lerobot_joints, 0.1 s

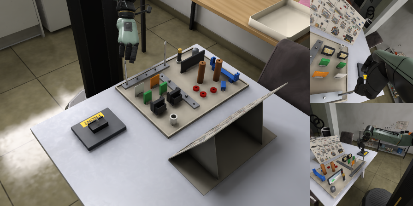R joints -51 -17 117 -34 -75 44, 382 204 952, 8 -12 -99, 99 11 7, 11, tips 22 34 129, 24 76 130, 8 52 90, -14 48 80. Torso joints 838. Base. Camera 1455 265 1778, -70 3 -71, 4 100 1
{"j1.pos": -50.8, "j2.pos": -17.2, "j3.pos": 117.0, "j4.pos": -33.5, "j5.pos": -74.9, "j6.pos": 43.8, "grip.pos": 9, "thumb_x.pos": 22.1, "thumb_y.pos": 34.3, "thumb_z.pos": 128.7, "index_x.pos": 23.8, "index_y.pos": 76.1, "index_z.pos": 130.4, "middle_x.pos": 7.7, "middle_y.pos": 52.3, "middle_z.pos": 89.8, "ring_x.pos": -13.7, "ring_y.pos": 48.0, "ring_z.pos": 79.9, "t1.pos": 837.8, "forward.pos": 0.0, "left.pos": 0.0, "turn_left.pos": 0.0}

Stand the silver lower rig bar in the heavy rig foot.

{"j1.pos": -59.5, "j2.pos": -19.0, "j3.pos": 113.7, "j4.pos": -36.9, "j5.pos": -75.6, "j6.pos": 53.7, "grip.pos": 5, "thumb_x.pos": 22.6, "thumb_y.pos": 38.6, "thumb_z.pos": 126.7, "index_x.pos": 24.3, "index_y.pos": 70.2, "index_z.pos": 128.4, "middle_x.pos": 7.7, "middle_y.pos": 52.3, "middle_z.pos": 88.3, "ring_x.pos": -13.7, "ring_y.pos": 48.5, "ring_z.pos": 78.4, "t1.pos": 837.8, "forward.pos": 0.2, "left.pos": 0.0, "turn_left.pos": 0.0}
